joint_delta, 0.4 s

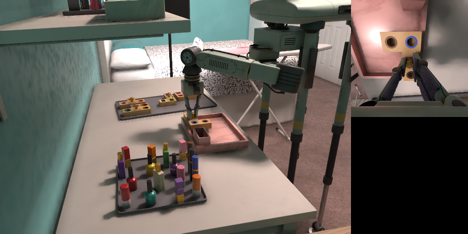R joints -76 98 76 123 -105 -98 47, 605 94 873, 0 0 -100, 100 -10 0, 15. Torso joints 587. Base. Camera 966 1161 1344, -24 -89 -39, -96 27 -4

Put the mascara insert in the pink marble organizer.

R499491511506513506499494 B500500500
